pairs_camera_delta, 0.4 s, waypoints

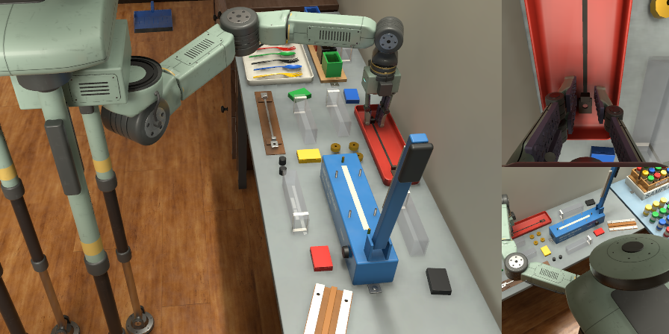R 330 -132 1522, -1 76 65, -99 6 -8, 22. Base. Camera 921, 1 -76 -66

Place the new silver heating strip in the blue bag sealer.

position x=-9 y=-51 z=-40 rotation rx=+0.0 ry=+0.0 rz=-0.1 | base forward=+0 left=+0 turn_left=+0.0
